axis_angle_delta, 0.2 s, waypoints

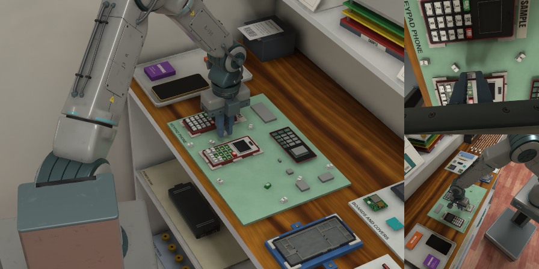R 433 -357 46, 0 0 -100, 27 -96 0, 13. Base. Camera -818 -54 1094, 76 -15 -64, -19 -98 0

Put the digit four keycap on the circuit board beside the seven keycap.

position: -1.1 0.7 0.1; rotation: 0.00 0.00 1.00 29.5; gripper: 1.0
base: 0.0 0.0 0.0
